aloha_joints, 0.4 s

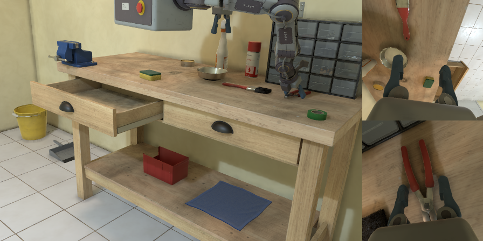R joints 87 46 46 84 9 20 118, 510 -294 895, 65 7 -76, 11 -99 0, 60. L joints 136 -8 66 98 51 -40 116, 308 -44 1126, 0 -1 -100, -100 -8 0, 72. Torso joints 592. Base. Camera -672 -1093 1244, 57 75 -34, 81 -59 4
[2.366, -0.147, 1.145, 1.713, 0.883, -0.697, 2.025, 1.00, 1.512, 0.805, 0.808, 1.472, 0.149, 0.345, 2.057, 0.83, 0.592, 0.000, 0.000, 0.000]

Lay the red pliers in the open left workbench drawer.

[2.366, -0.148, 1.145, 1.713, 0.883, -0.697, 2.025, 1.00, 1.506, 0.786, 0.814, 1.438, 0.156, 0.327, 2.064, 0.88, 0.592, 0.000, 0.000, 0.000]
